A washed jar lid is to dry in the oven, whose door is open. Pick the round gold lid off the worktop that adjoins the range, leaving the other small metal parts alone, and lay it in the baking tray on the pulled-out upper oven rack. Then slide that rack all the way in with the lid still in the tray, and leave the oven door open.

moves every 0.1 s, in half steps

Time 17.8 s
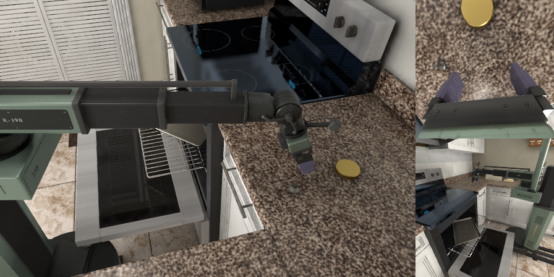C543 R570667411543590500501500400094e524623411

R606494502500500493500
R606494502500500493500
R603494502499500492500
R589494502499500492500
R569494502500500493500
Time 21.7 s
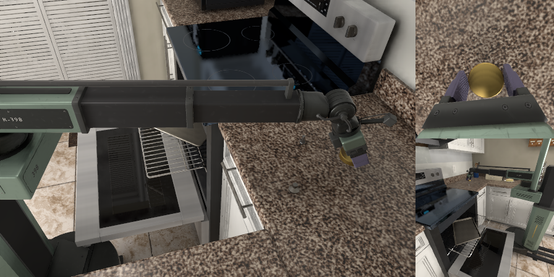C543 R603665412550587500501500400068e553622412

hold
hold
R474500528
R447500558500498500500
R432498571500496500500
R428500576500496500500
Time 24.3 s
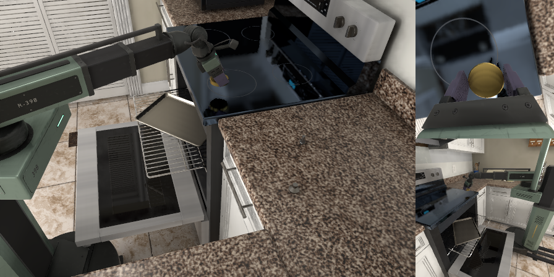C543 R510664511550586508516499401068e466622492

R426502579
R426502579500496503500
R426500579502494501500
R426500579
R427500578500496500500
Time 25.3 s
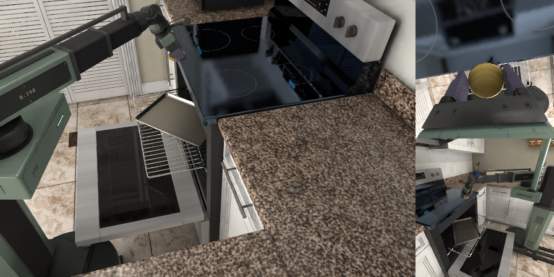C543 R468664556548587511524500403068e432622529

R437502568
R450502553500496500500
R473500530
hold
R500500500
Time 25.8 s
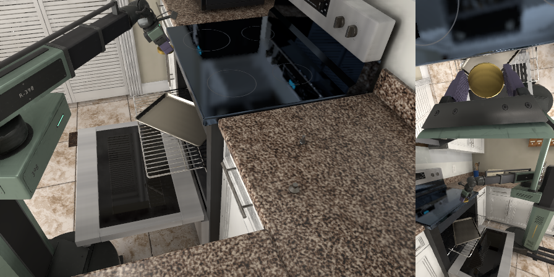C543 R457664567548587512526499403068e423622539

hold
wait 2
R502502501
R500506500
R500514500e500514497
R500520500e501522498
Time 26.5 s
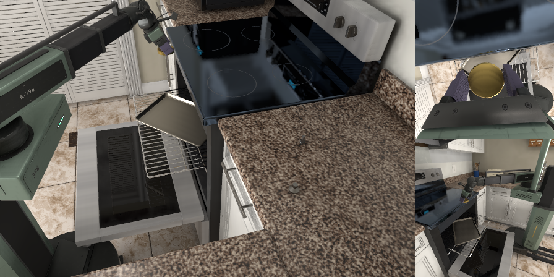C543 R457666567548587512526499403068e423624539

R500528500e501528498
R500534500e501534498
R500540500e501538498
R500546500e503542500
R500550500e503542500
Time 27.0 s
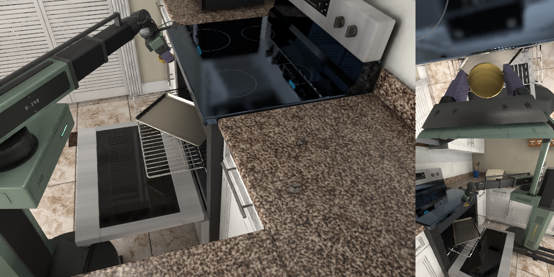C543 R457676567548587512526499403068e423634539

R500556500e506542502
R500554500e504542501
R500554500e503542500
R500552500e501542498
R500554500e501542498
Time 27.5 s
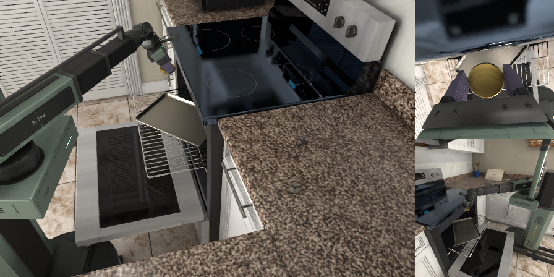C543 R457689567547588512526499403068e424646539

R500552500e501542498
R500552500e501542498
R500552500e501542498
R500552500e501542498
R500552500e501542498
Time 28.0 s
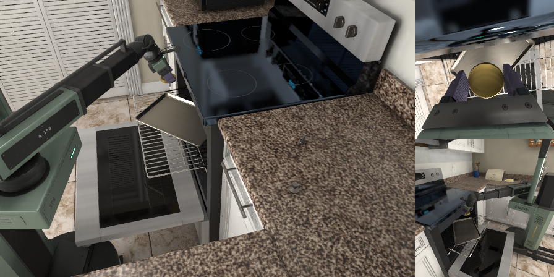C543 R457701567547588512526499403068e424659539

R500554500e501542498
R500554500e501542498
R500554500e501542498
R500552500e498542499
R500552500e500542500
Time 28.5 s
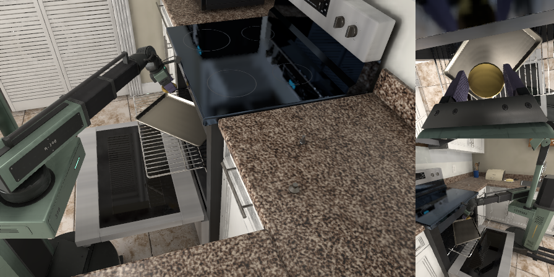C543 R457714567547588512526499403068e424671539

R500552500e501542498
R500552500e501542498
R500552500e501542498
R500552500e501542498
R500552500e500542500
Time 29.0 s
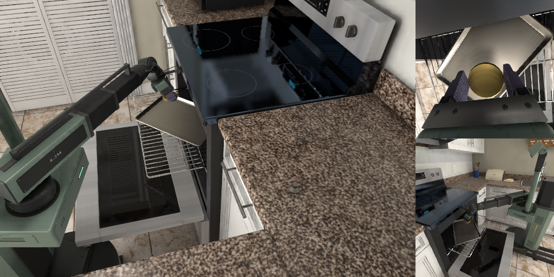C543 R457726567547588512526499403068e424684539

R500554500e501542498
R500552500e500542500
R500552500e500542500
R500552500e498542499
R500552500e501542498
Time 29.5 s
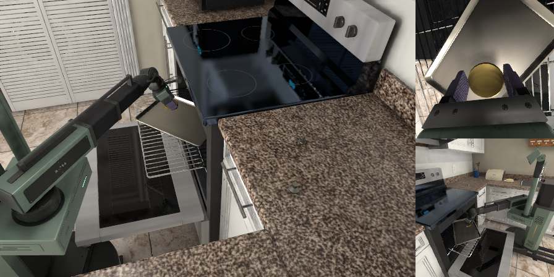C543 R458739567547588512526499403068e424696539

R500552500e501542498
R500554500e501542498
R500552500e500542500
R500550500e498542499
R498546499e497542498
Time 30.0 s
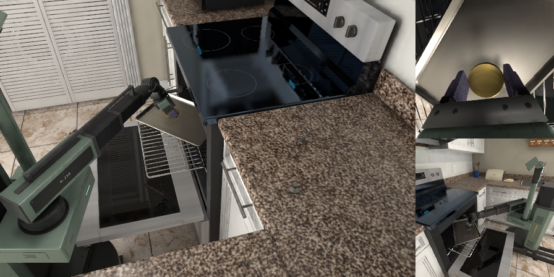C543 R458751567547587512526499403068e424709539

R498538499e495542496
R500528500e497530498
R500520500e500520500
R500512500e500512500
hold
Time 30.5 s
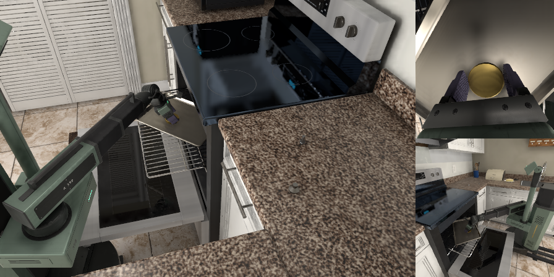C543 R457758567548587513526500403068e423716539

hold
R500502500500500500526
hold
hold
hold
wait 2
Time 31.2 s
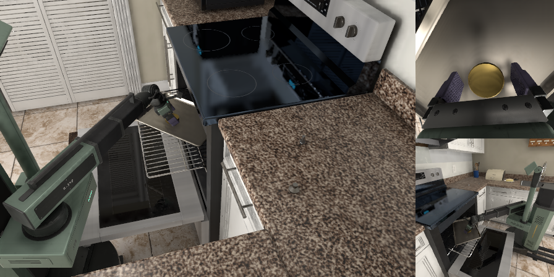C543 R457759567548587513526500403094e423716538

R500500500
R500490500503500490500
R496478499507500478500
R488468496508500469500
R478464489510500467500
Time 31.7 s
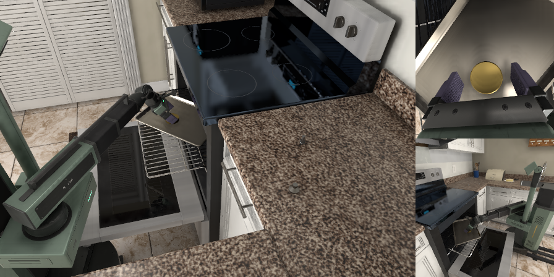C543 R456753566563576516526500403094e417716536

R454472471506500475500
R428482453504500485500
R415492444
R412498441501500498500
R412500441
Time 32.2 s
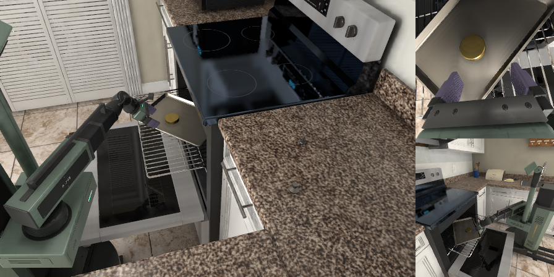C543 R434750553570569519526500403094e395716521

R413500442
R412504444498500503500
R414510445497500508500
R431522456494500518500
R450534470491500528500
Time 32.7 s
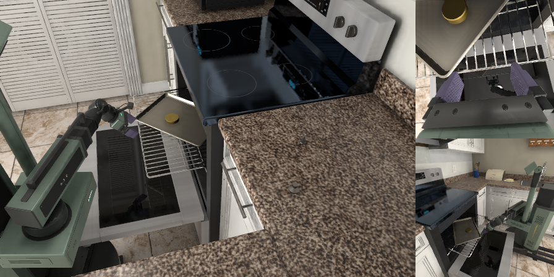C543 R413753539563575517526500404094e378716506

R469538484489502534500
R480536493491502536500
R490530497490500533500
R491522498492500527500
R496512499496500515500
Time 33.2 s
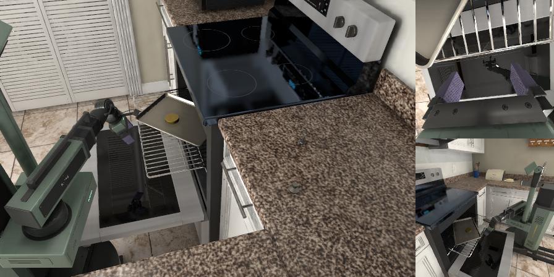C543 R408761537540591510526500403094e383716508

hold
R500502500
hold
hold
hold
R500504500
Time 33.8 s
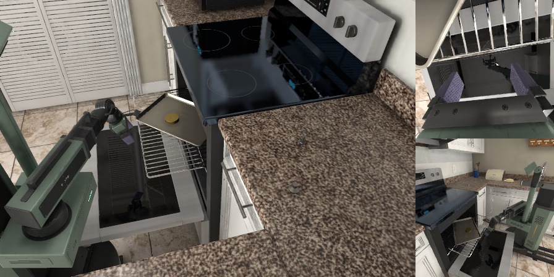C543 R408761537540591510526500403094e383716508

R500516500e502516501
R500530500e502530501
R500536500e502536501
R500530500e502530501
hold
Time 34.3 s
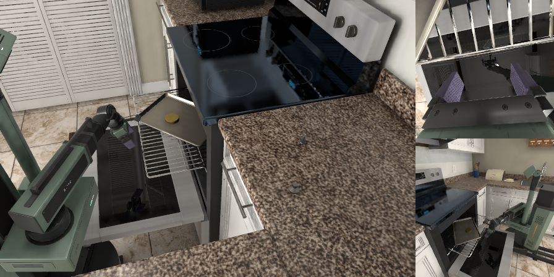C543 R408768537540591510526500403094e383723508

R500502500
hold
hold
hold
R512502504
R527502508
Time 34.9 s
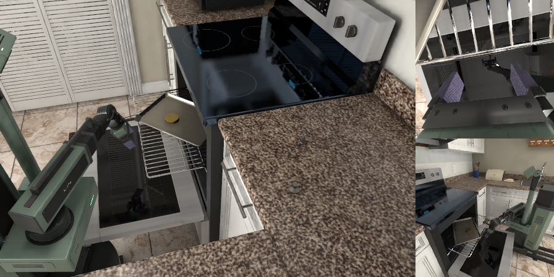C543 R409768537540591510526500403094e384724508

R531500508
R528498509
R534498511
R543500512
R554500515500500500500
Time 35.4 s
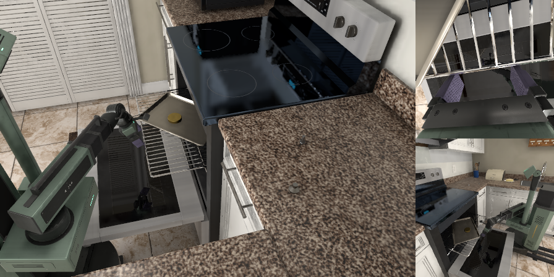C543 R419768540539591510526500403094e392724511

R564500518
R577500520
R585500524
R589500524
R589500524
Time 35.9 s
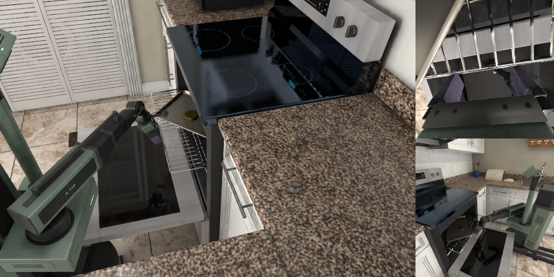C543 R440768546539592510526500403094e411724518

R589500524
R589500524
R589498524
R588498523
R580500523
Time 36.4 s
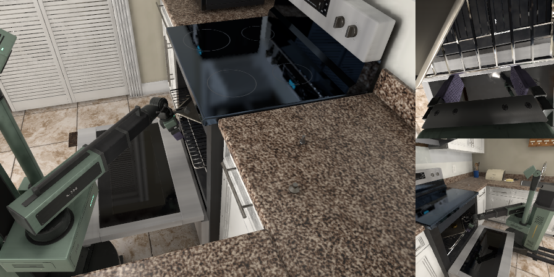C543 R465768552539592510526500403094e433724526

R574500521
R562500517
R550500513
R536500509
R525500506
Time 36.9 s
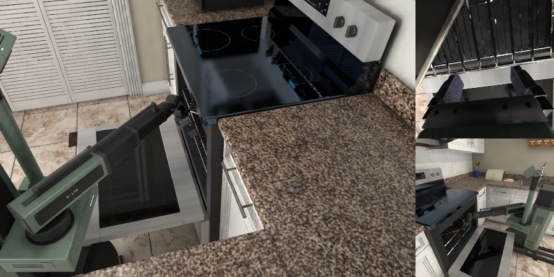C543 R481768557539592510526500403094e447724531

R513500502
hold
hold
R472500494
R438500483
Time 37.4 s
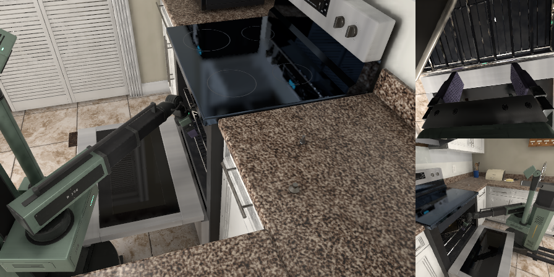C543 R478768556539591510526500403094e446724531

R414498475
R405500474
R402500474
R406500475
R420500477
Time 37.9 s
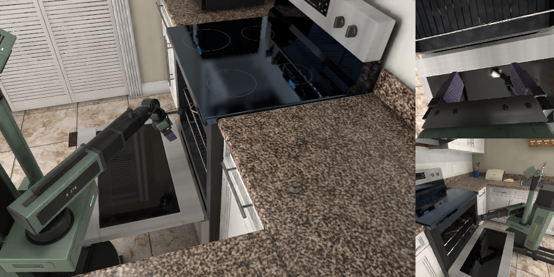C543 R452768549540591510526500403094e423724523

R436502482
R464502491
R488500499
hold
R500500500
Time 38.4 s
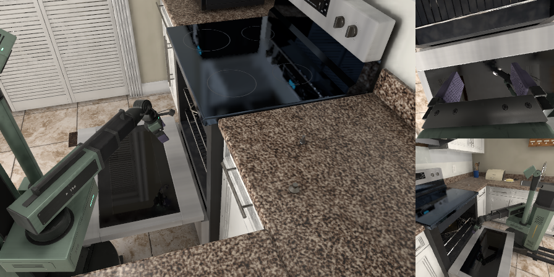C543 R446768547540591510526500403094e415724520

hold
hold
hold
hold
hold
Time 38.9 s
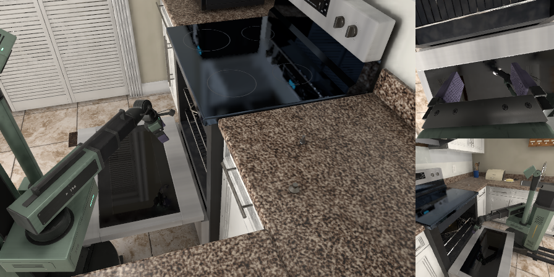C543 R446768547539591510526500403094e415724520

done
